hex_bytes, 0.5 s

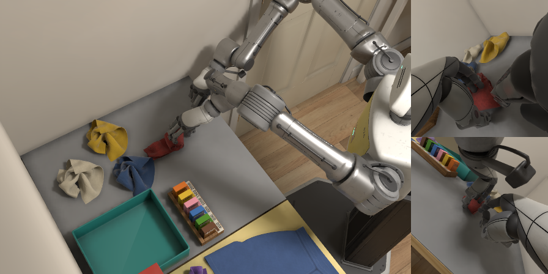R 57 1474 1037, -22 94 -25, -63 -34 -70, 0, tips 27 86 101, 32 119 131, 5 44 71, -10 41 63. L -2 1474 915, -27 95 -13, 86 30 40, 49, tips 13 -19 134, 25 -84 135, 6 -85 135, -11 -83 131. Base. Camera 1504, 5 85 52, 100 -6 0

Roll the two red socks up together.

800800800800800800FFF8008008008008008008008008008008008008067FE84E7B68187F9A0F80A7E88058008388017FF844800801821801800800800
